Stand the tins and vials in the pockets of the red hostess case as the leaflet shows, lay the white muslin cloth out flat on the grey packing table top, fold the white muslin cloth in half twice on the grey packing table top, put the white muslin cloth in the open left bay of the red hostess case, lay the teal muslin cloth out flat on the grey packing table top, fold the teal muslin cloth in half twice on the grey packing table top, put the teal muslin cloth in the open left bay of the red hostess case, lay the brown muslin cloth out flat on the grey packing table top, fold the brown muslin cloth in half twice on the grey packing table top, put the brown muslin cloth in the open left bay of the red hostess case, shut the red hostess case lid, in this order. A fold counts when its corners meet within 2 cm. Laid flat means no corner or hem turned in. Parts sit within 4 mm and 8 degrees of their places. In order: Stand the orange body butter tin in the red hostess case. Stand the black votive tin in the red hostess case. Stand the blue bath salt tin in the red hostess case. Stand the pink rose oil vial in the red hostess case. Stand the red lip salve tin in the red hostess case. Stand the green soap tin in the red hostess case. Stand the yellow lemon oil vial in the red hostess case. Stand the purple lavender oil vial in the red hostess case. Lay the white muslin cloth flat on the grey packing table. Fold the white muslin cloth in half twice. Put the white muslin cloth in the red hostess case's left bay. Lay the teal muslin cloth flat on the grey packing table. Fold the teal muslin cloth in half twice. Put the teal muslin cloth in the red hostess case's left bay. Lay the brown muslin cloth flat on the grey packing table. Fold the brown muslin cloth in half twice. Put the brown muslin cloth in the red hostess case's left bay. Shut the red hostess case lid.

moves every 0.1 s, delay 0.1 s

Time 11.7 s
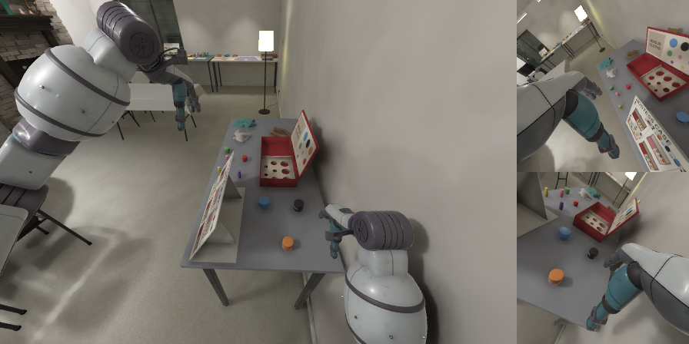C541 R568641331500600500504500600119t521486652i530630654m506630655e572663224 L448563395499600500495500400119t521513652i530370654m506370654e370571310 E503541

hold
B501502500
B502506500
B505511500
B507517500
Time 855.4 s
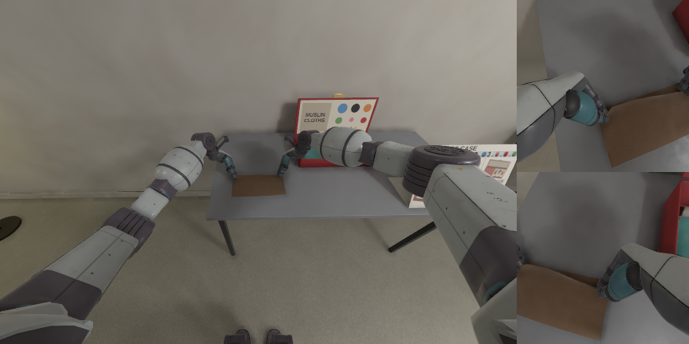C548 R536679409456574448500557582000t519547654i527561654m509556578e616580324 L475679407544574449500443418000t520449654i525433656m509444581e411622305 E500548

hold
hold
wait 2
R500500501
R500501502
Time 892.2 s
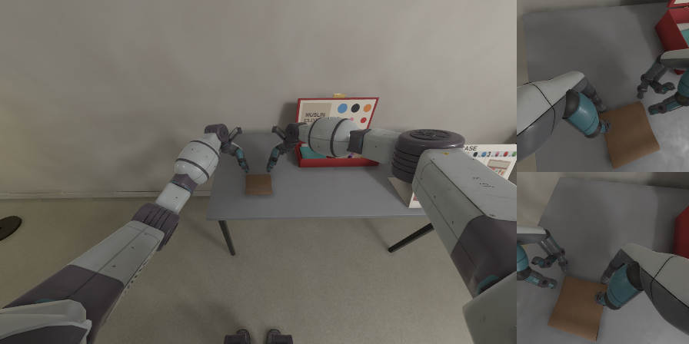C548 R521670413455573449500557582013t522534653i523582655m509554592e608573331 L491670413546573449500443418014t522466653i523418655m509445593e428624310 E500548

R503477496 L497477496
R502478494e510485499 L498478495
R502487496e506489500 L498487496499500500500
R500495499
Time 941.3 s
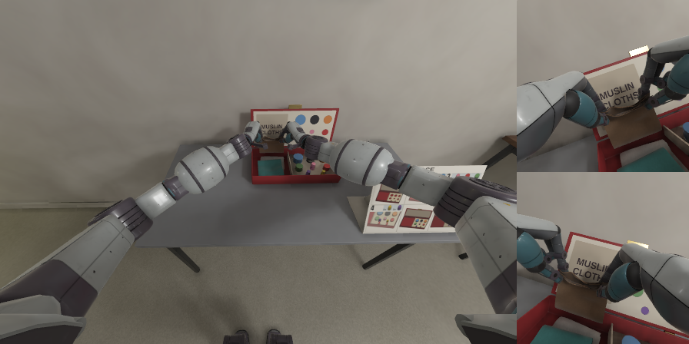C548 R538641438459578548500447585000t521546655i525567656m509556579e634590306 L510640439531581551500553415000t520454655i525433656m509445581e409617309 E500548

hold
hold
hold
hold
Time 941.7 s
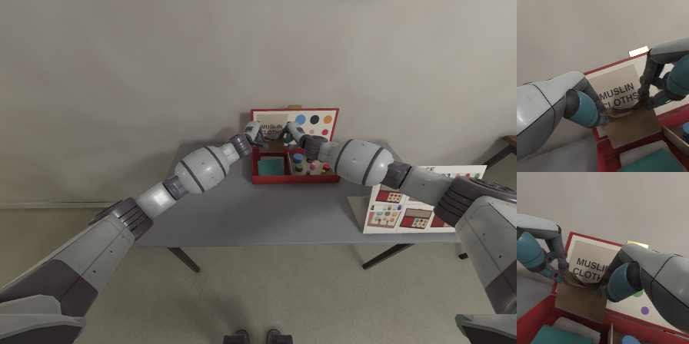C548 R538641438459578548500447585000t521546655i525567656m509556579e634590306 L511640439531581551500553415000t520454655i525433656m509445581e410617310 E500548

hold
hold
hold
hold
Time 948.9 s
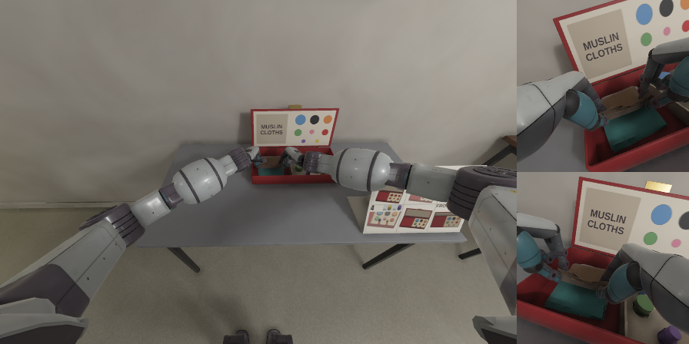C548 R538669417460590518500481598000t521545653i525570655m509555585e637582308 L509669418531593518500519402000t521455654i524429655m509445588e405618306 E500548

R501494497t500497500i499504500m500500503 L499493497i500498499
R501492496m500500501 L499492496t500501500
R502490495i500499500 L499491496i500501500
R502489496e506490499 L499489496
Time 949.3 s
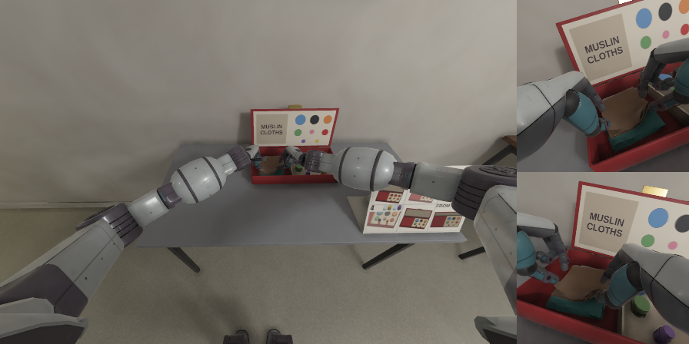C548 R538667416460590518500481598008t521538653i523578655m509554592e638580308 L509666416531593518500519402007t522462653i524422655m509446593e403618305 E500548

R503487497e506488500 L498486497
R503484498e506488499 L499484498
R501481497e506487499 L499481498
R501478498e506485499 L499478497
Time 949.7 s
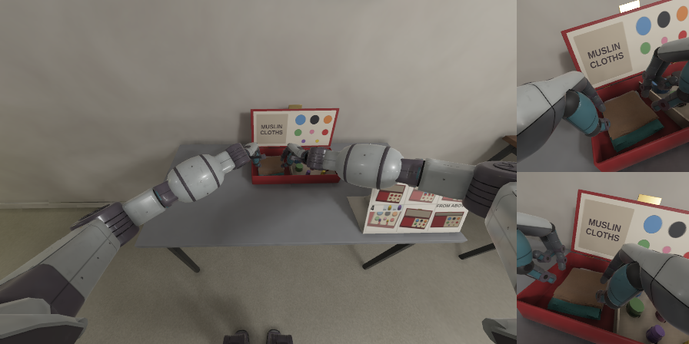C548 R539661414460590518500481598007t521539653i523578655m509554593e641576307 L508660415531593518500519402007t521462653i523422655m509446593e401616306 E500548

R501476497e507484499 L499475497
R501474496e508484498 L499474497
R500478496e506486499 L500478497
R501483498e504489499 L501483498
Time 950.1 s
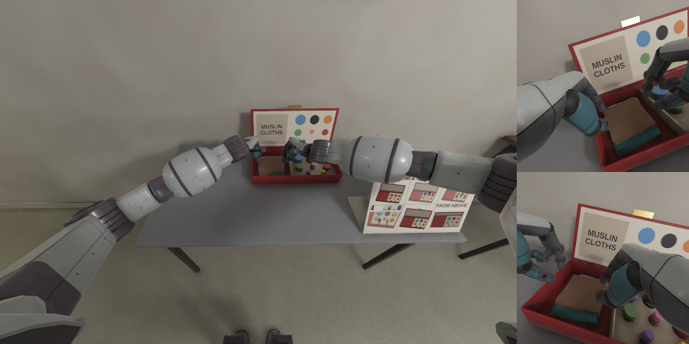C548 R540652413460590518500480598007t521539653i523578655m509554593e644570306 L508651414531593519500520402007t521462653i523422655m509446593e399612307 E500548

R501491499e502493499 L501490499
hold
hold
hold
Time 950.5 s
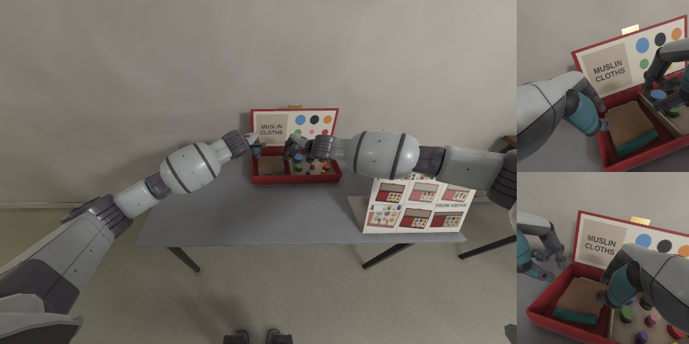C548 R540646413460590518500481598007t521539653i523578655m509554593e645567306 L508645413531593518500519402007t521462653i523423655m509446593e398611308 E500548

hold
R500499500
R500499500
hold
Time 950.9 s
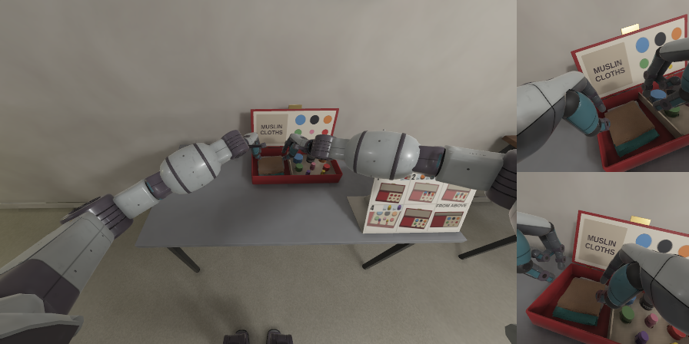C548 R540646413460590517500481598007t521539653i523578655m509554593e645567306 L508645413531593518500519402007t521462653i523423655m509446593e398611308 E500548

R500499500
hold
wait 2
R502494502t500496500i499504500 L496497497t500505500i499495500
R505488504t500492501i499507500 L491493492t500508500i499492500
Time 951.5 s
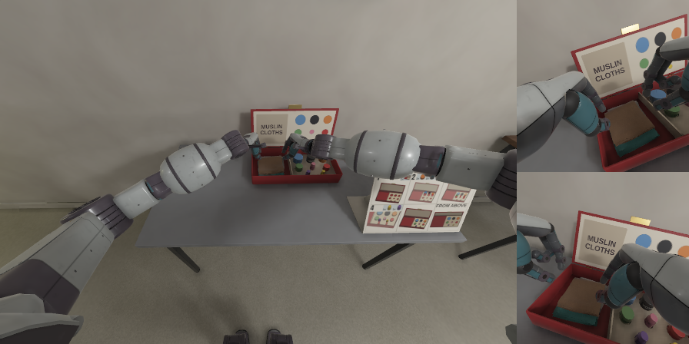C548 R540646413460590518500481598007t521539653i523578655m509554593e645567306 L508645413531593518500519402007t521462653i523423655m509446593e398611308 E500548

R508479507i499507500 L485487487501500499500t500511500i499489500
R510474509 L481484483t500511500i499489500
R512467514e504474503 L476482478502501498500t500508500i499492500e469491483
R514465518e502470504 L473483474502501498500e465490479
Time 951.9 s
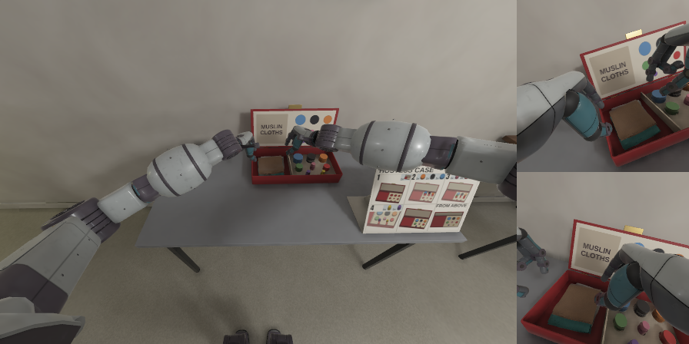C548 R544636416459590518500481598018t521531654i522585655m509554593e647561305 L501639407532593520500521402026t521474653i522410655m509446593e391609304 E500548

R514464521e500471505 L471490471502501498500e465492473
R513464523e498473506 L471495470502501498500e466493470
R512466525e495474508 L470499469502500498500e466493467
R511468526 L471501468502500498500
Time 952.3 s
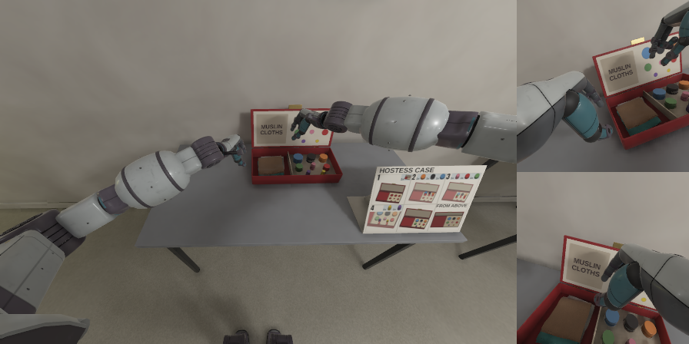C548 R550621426459590518500480598019t521531654i522585655m509554593e647549307 L489635395535591523500524403030t521477653i522407655m509446593e376606293 E500548

R509467529499500500500 L472501467502501499500
R509470531 L472501467502501499500
R508472533499500499500 L472502467503501498500
R507475535498500499500e480483517 L472501467503501498500
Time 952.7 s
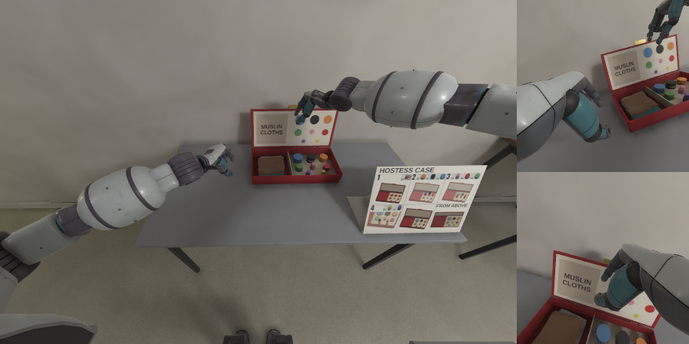C548 R554607438459590517500482598019t521531654i522585655m509554593e643539312 L477635381537589526500528404030t521477653i522407655m509446593e362602277 E500548

R505478538e477488519 L473501466503501499500
R504482540498500500500e474496521 L473500467503500499500
R504494542e470507524 L474502466503500499500
R503500543499501500500 L475501467503500499500
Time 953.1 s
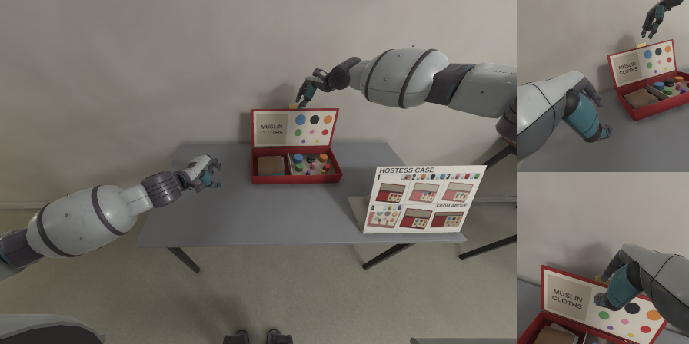C548 R556599455459590514499485599019t521531654i522585655m509554593e633535320 L465635366539587531500533406030t521477653i522407655m509446593e350594260 E500548

R501506537499501500500 L479502471503501499500
R500509528 L483501476502501499500
R501512515 L488500482501501499500e489477483
R501512503 L492500487501500499500e493483489
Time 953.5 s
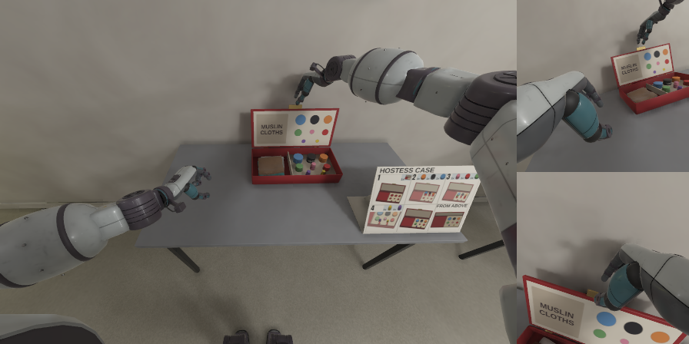C548 R557602469459590512500487599019t521531654i522585655m509554593e620542329 L456635354540585534500537407030t521477653i522407655m509446593e342583246 E500548

L496500493
R501505498
hold
hold
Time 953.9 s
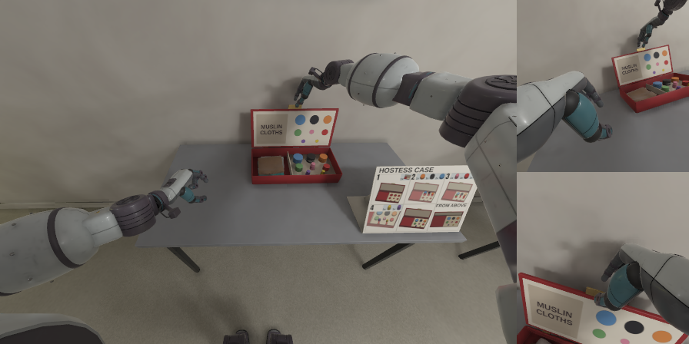C548 R557604469459590513500486599019t521531654i522585655m509554593e619544330 L455635352541584535500538407030t521477653i522407655m509446593e340579243 E500548

hold
hold
hold
R500500500
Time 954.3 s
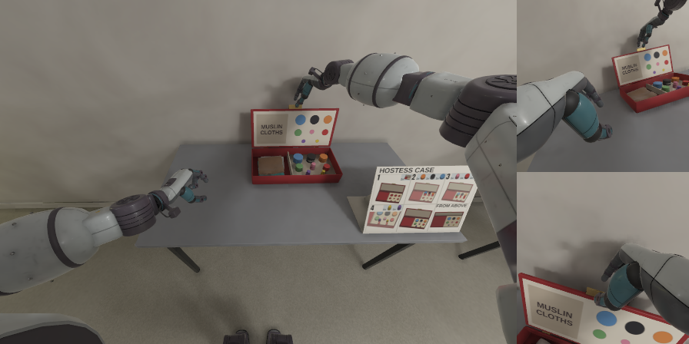C548 R557605469460590513500486599019t521531654i522585655m509554593e619543330 L455636352541585534500538407030t521477653i522407655m509446593e340579243 E500548

hold
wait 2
R500500500
R500501500
R500503501
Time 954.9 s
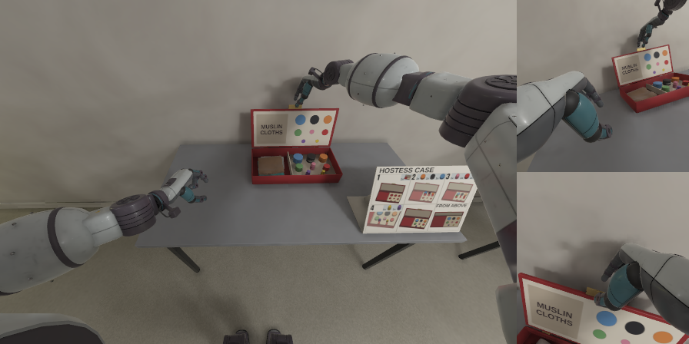C548 R557605469460590513500486599019t521531654i522585655m509554593e619544330 L455636352541585534500537407030t521477653i522407655m509446593e340579243 E500548

R500506500
R500511498
R500511497
hold
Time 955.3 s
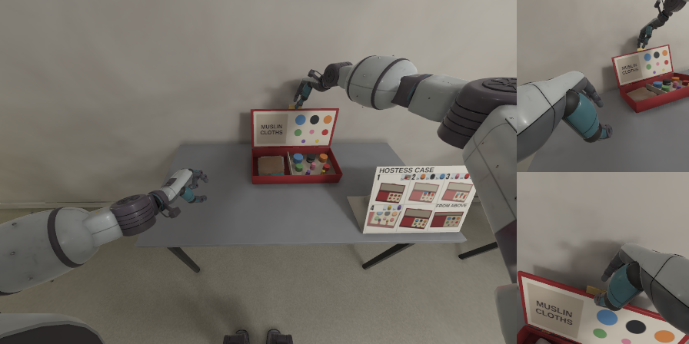C548 R557607469460590513500486599019t521531654i522585655m509554593e619545330 L455636352541585534500537407030t521477653i522407655m509446593e340579243 E500548

hold
hold
R500501500
hold
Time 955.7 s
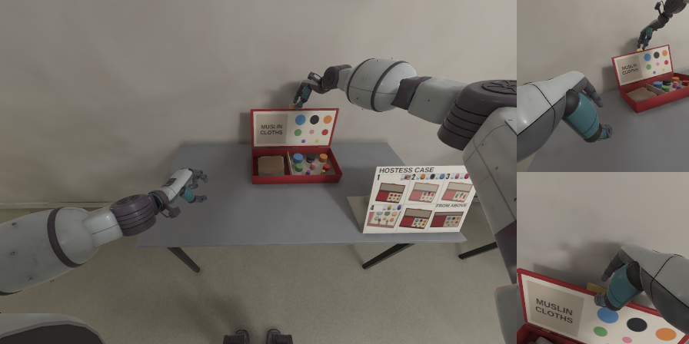C548 R557609469460590513500486599019t521531654i522585655m509554593e619546330 L455635352541585534500538407030t521477653i522407655m509446593e340579243 E500548

hold
R501500501
hold
hold
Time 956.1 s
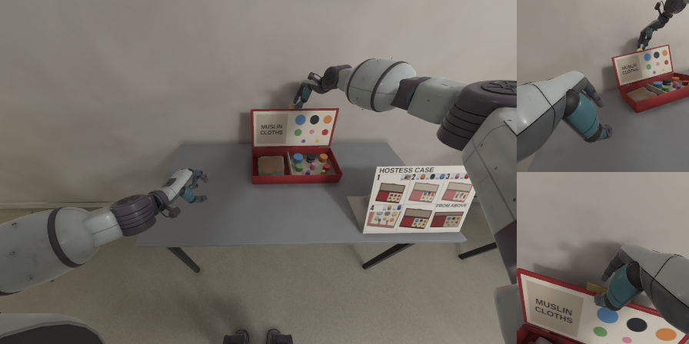C548 R557609469460590513500486599019t521531654i522585655m509554593e619546330 L455636352541585534500537407030t521477653i522407655m509446593e340579243 E500548

hold
R500505498t500506500i500496500
R500509497i501494500e502500500
R500510497
R500506499t500505499i500496499
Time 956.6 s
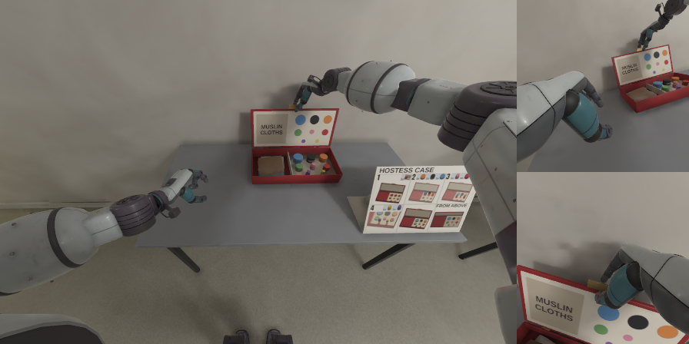C548 R557611468460591513500486599013t521535654i523582655m509554593e619546329 L455636352541585534500537407030t521477653i522407655m509446593e340579243 E500548

Rt500501500i500499500
hold
Rt500499500
hold
R500501499
R500500497
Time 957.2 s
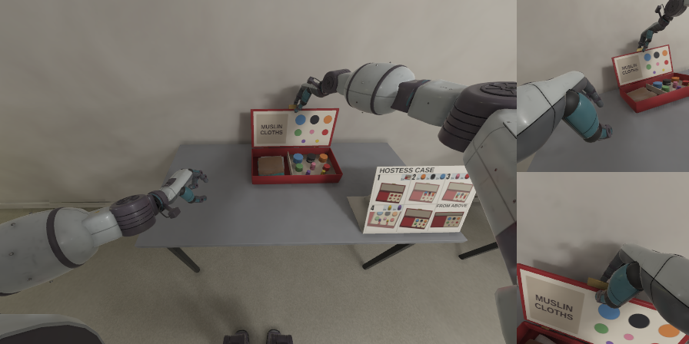C548 R557612467460590513500486599009t521537653i523579655m509554593e620546329 L455635352541585534500538407030t521477653i522407655m509446593e340578243 E500548

R500499494501500499500
R500498491503500498500
R501497488503500498500
R501496485503500498500
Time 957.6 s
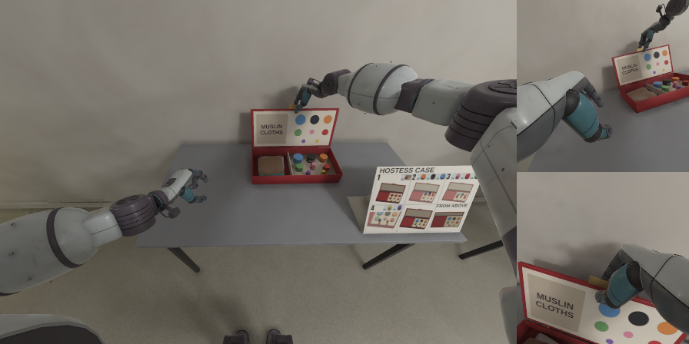C548 R557612465461591515500484599009t521537653i523579655m509554593e622544328 L455635352541585534500538407030t521477653i522407655m509446593e340578243 E500548

R500497483504501498500i500499500e516485489
R500497480505501498500e517485488
R499497477505500498500i500498500
R500498477505500497500
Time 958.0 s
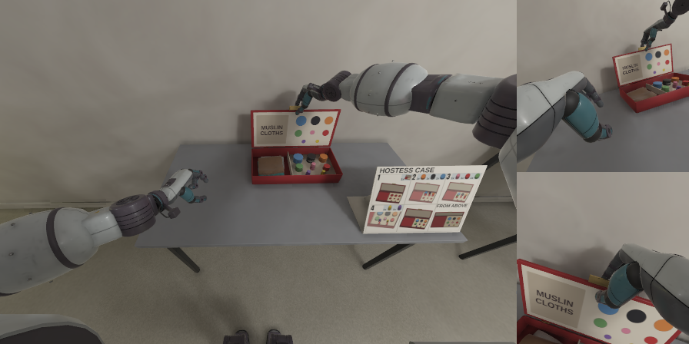C548 R557611458464591521500478597009t521537653i523580655m509554593e629539323 L455635352541584534500537407030t521477653i522407655m509446593e340578243 E500548

R500501476505501497500i500498499
R499501477506501497500
R499500478506501497500
R499502477505501498500e517513484
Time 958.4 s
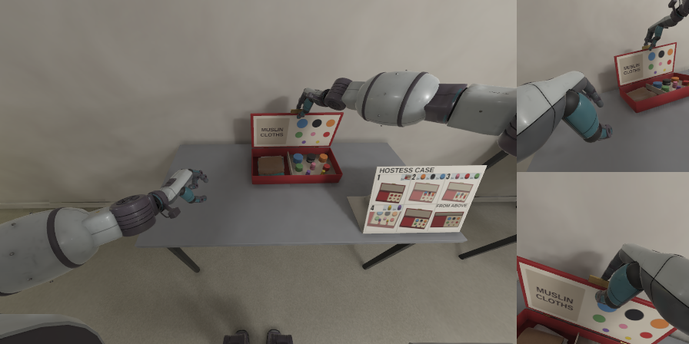C548 R557610448468590529500470595008t521537653i523578655m509554593e638542316 L455635352541585534500537407030t521477653i522407655m509446593e340579243 E500548

R499503477505501498500i500501500e516513484
R499504477506500497500e515514485
R499506478506500497500
R500507478505501498500
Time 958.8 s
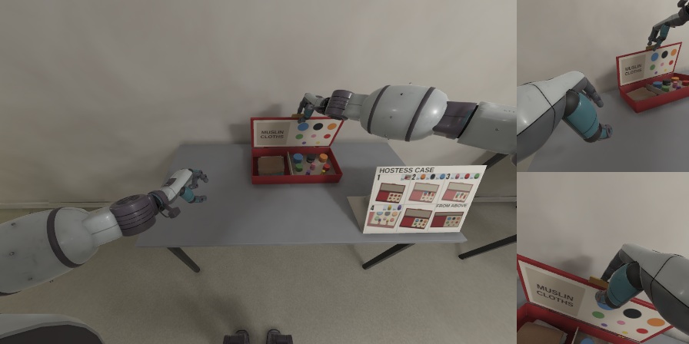C548 R556611439472589537500462592009t521537653i523579654m509554593e645548309 L455635352541585534500537407030t521477653i522407655m509446593e340578243 E500548

R499507478505501498500
R500509478506501497500
R499509478506501497500
R499510479505502498500e507513488
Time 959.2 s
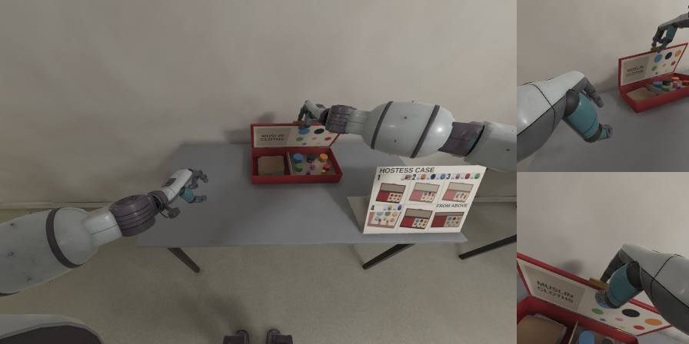C548 R556613430476587543500456590009t521537653i523579654m509554593e650555302 L455635352541585534500538407030t521477653i522407655m509446593e340578243 E500548

R499511480505502498500e506512489
R499512480506501497500e506514489
R499514480506501497500e505515490
R499514481506502498500
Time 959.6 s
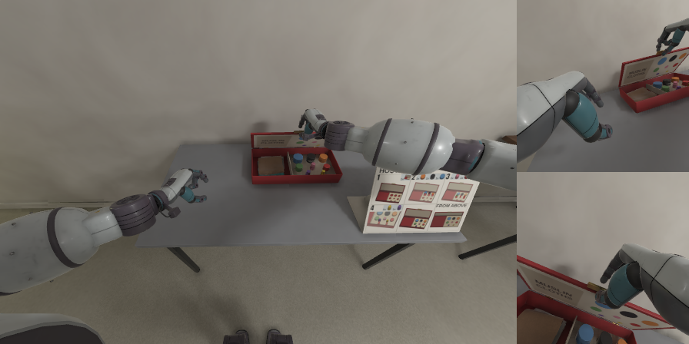C548 R557618421481583552500447585009t521537653i523579654m509554593e653561298 L455635352541585534500537407030t521477653i522407655m509446593e340579243 E500548

R499514482505502498500
R499516482505501498500t500501500
R500515483506501498500
R500517483506501499500
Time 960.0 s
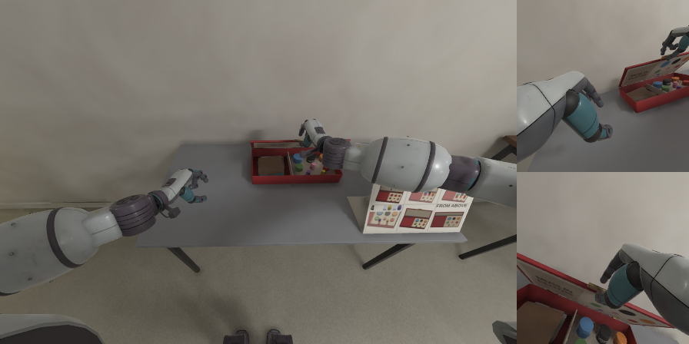C548 R556624413485580559500441580010t521537653i523579654m509554593e655568293 L455635352541585534500537407030t521477653i522407655m509446593e340579243 E500548

R500518483506500500500
R499518484506500500500e502513491
R499518485505500500500
R499519486505500500500t501502499
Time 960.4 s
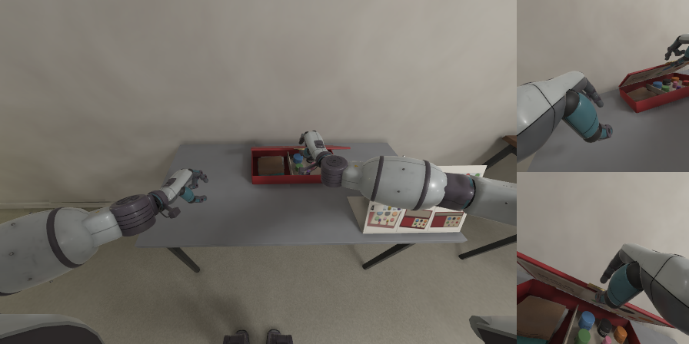C548 R556631406487574566500434575010t521537654i523579654m509554593e656574289 L455635352541585534500537407030t521477653i522407655m509446593e340578243 E500548

R500520487506500500500
R500518489505500500500
R500515491504500501500
R500511494503500501500
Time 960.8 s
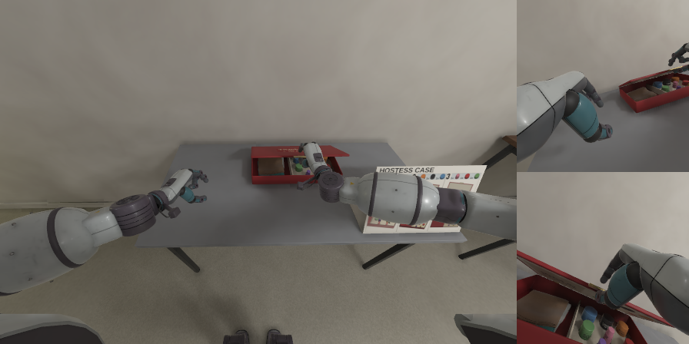C548 R556639400487569571500428570009t522537653i523579654m509554593e655581286 L455635352541585534500537407030t521477653i522407655m509446593e340579243 E500548

R500508496502500500500t500501500
R499504498
Re500498502
hold
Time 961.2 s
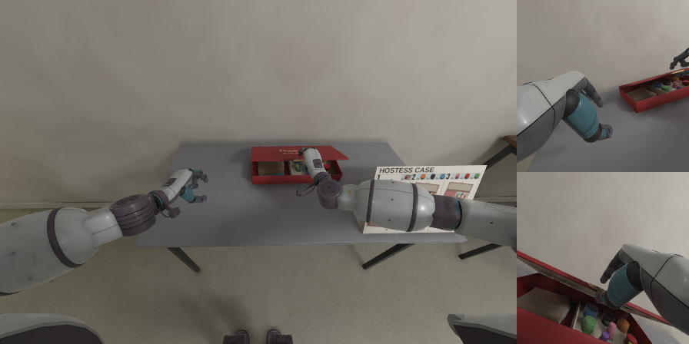C548 R556642399486567573500426567009t522537653i523579654m509554593e655584284 L455635352541585534500538407030t521477653i522407655m509446593e340579243 E500548

hold
Rt500502500
hold
R500499500
R500499500501500500500
hold
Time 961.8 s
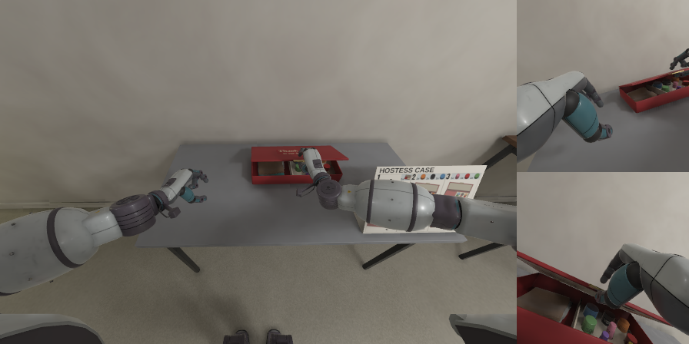C548 R556642398486567573500426567009t521537653i523579654m509554593e655583285 L455635352541585534500538407030t521477653i522407655m509446593e340579243 E500548

hold
hold
R500502499t500502499
R499506498501501500500
R499510496
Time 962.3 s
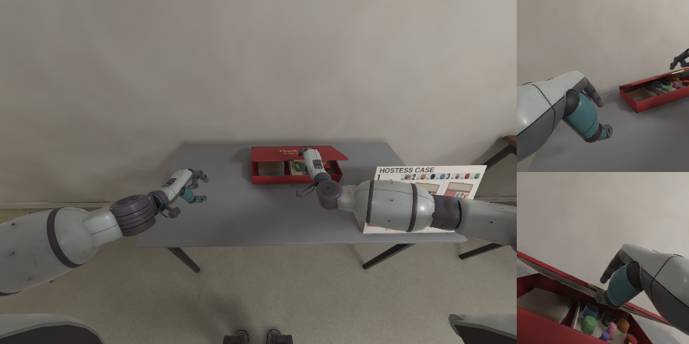C548 R556642398486566574500426567009t521537653i523579654m509554593e655583285 L455635352541585534500538407030t521477653i522407655m509446593e340579243 E500548

R500514495502502500500
R500516494503503500500
R500518494503503500500
R500518495503503500500e493511502
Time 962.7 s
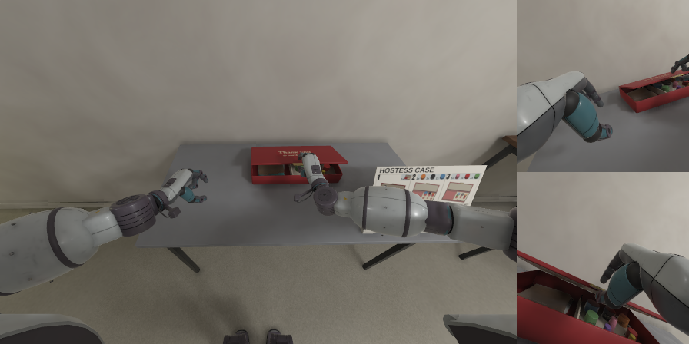C548 R556647397488564576502424565008t521538653i523579654m509554593e653588284 L455635352541585534500537407030t521477653i522407655m509446593e340579243 E500548

R500518496503502500500
R500518497503502500500
R499518496502503500500
R499515497502503499500t501501500
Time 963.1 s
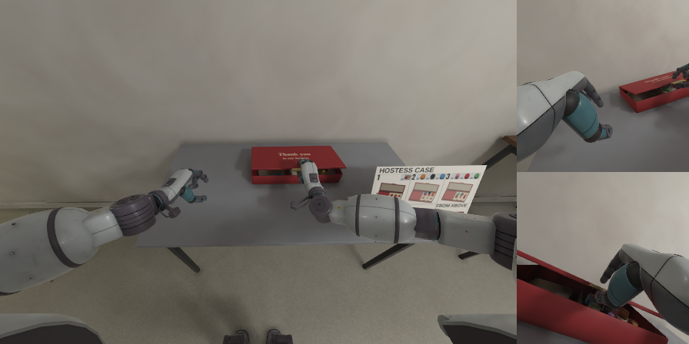C548 R556655395491561579504421561008t521538653i523579654m509554593e650593285 L455635352541585534500537407030t521477653i522407655m509446593e340579243 E500548

R499514498502502499500
R500512499502502500500
R500511499502502500500t500501501e494507503
R500509500
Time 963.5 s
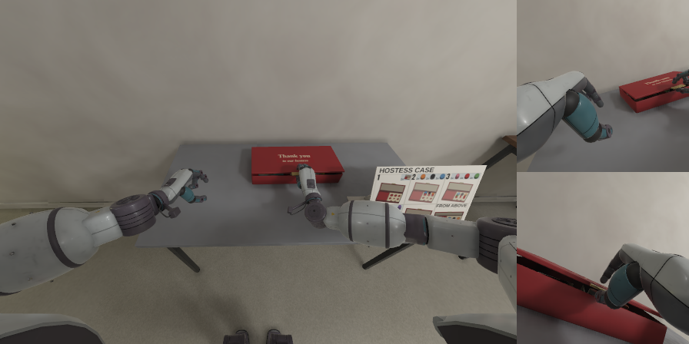C548 R556662394494558581506419559009t521537653i523579654m509554593e647599285 L455635352541585534500537407030t521477653i522407655m509446593e340579243 E500548

R500508500501501500500
R500505500
R500504500
R500504500t501501499
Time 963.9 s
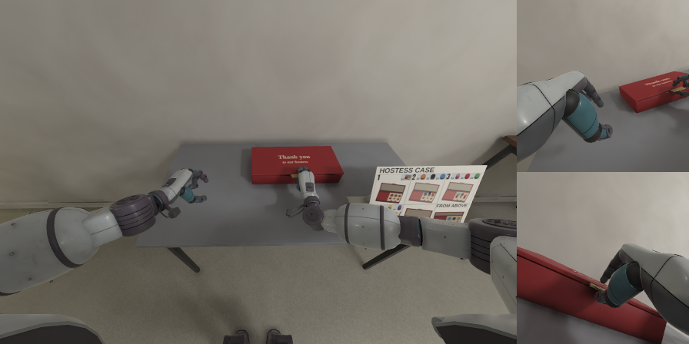C548 R556665393496557582507418557009t521537654i523579654m509554593e645601285 L455635352541585534500537407030t521477653i522407655m509446593e340579243 E500548

R500504500
Rt500500499
hold
hold
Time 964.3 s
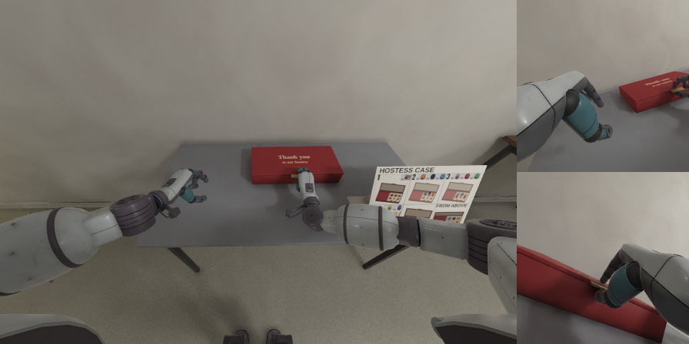C548 R556666394496557582507418557008t522538653i523579654m509554593e645601285 L455635352541585534500537407030t521477653i522407655m509446593e340579243 E500548

R500500500
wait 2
R500502500
R500503500
R500503500
R500502500
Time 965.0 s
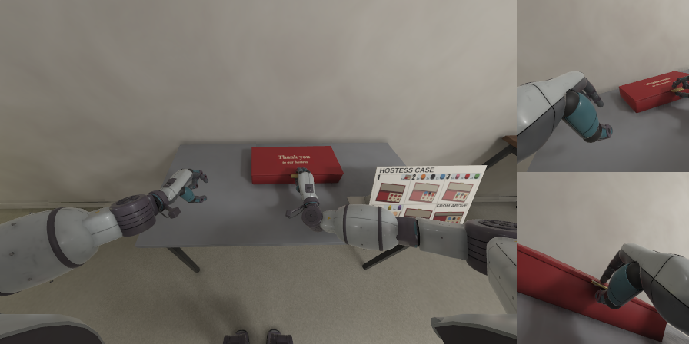C548 R556667394496557582507418557008t522538653i523579654m509554593e644602285 L455635352541585534500537407030t521477653i522407655m509446593e340579243 E500548

R500503500
hold
hold
Ri500498500
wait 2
R500500500t499495500i499503500 Lt500503500i500497500
R500498499t500491500i499507500 Lt500507500i500493500
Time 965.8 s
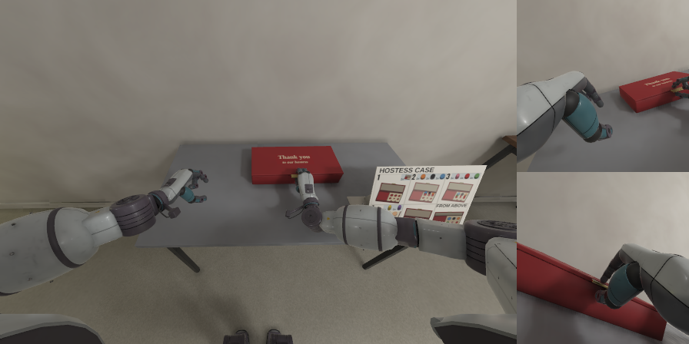C548 R556667394496557582507418557009t522538653i523580655m509554593e644602286 L455635352541585534500537407030t521477653i522407655m509446593e340579243 E500548

R500498497t500489500i498512500 Lt500510500i500490500
R500497495t500488501i498512500 Lt500511500i499489500
R500497490t500488500i499511499 Lt500511500i499489500
R500496487t500488500i500510499e504497496 Lt500511500i500490500
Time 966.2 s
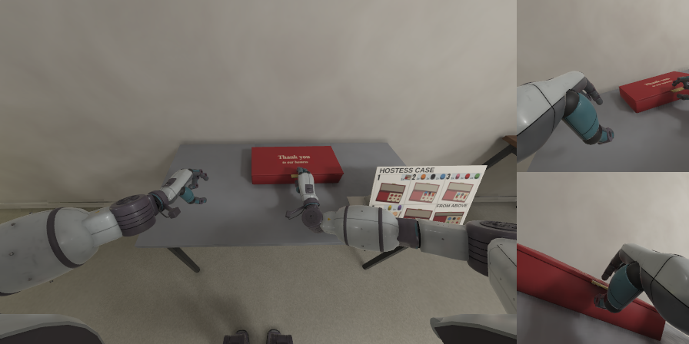C548 R556667392496557582507418557023t521528653i522589655m509554593e645602285 L455635352541585534500537407042t521485653i522399655m509446593e340579243 E500548

R500496484t500489500i500510500e505497496 Lt500512500i500490500
R500494481t500489500i500510500e507497494 Lt500509500i500492500
R499491476499500500500t500489500i500510500e510495490 Li500495500
R498483472497500501500t500489500i500511500e513491488
